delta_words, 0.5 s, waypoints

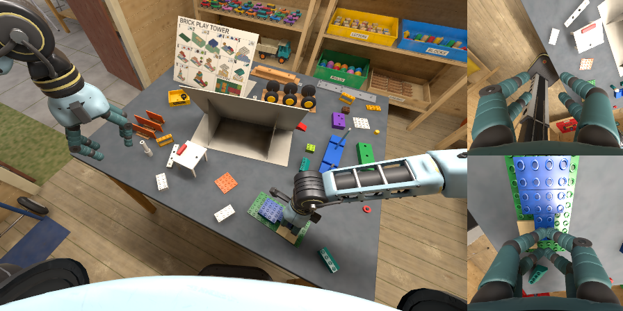R 185 619 168, 7 100 -4, 60 -1 80, 0, tips 18 -4 130, 19 7 131, -19 4 130, -19 -9 130. L -267 336 258, 5 99 -9, 81 1 58, 44, tips 18 30 131, 19 -31 131, -19 -30 131, -19 30 131. Base. Head 4 56. Camera 1466, 0 83 56, 100 0 0

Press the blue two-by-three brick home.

R right 2 down 16 tipaway 0t500525482i500463472m500465471r500535473 L away 1 close 1t500500500i500500500m500499500r500500500 B500500500
